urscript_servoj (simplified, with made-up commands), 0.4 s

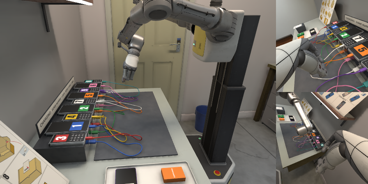R joints 81 68 -27 102 -72 93 -160, 478 -170 519, -13 12 -98, 72 69 0, 12, tips 16 31 122, 18 71 124, 7 47 80, -11 44 71. L joints 98 49 -106 104 -105 94 -6, 584 237 151, 31 3 -95, 7 -100 0, 0, tips 18 -42 122, 19 -60 124, 7 -47 80, -11 -43 71. Torso joints 770. Base. Camera 516 1117 487, -1 -91 -41, -100 1 0
right: servoj([1.4054, 1.1864, -0.4744, 1.7775, -1.2576, 1.6243, -2.7923])
right: rq_move(225)
right: set_thumb([0.016, 0.031, 0.122])
right: set_index([0.018, 0.071, 0.124])
right: set_middle([0.007, 0.047, 0.080])
right: set_ring([-0.011, 0.044, 0.071])
left: servoj([1.7085, 0.8616, -1.8495, 1.8149, -1.8329, 1.6397, -0.1015])
left: rq_move(255)
left: set_thumb([0.018, -0.042, 0.122])
left: set_index([0.019, -0.060, 0.124])
left: set_middle([0.007, -0.047, 0.080])
left: set_ring([-0.011, -0.043, 0.071])
set_torso([0.770])
set_base([0.000, 0.000, 0.0000])

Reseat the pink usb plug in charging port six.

right: rq_move(226)
right: set_thumb([0.017, 0.030, 0.122])
left: servoj([1.6121, 0.7842, -1.8915, 1.7246, -2.0396, 1.5596, 0.0263])
left: rq_move(254)
left: set_thumb([0.020, -0.055, 0.118])
left: set_index([0.021, -0.046, 0.118])
left: set_middle([0.007, -0.047, 0.077])
left: set_ring([-0.011, -0.043, 0.068])
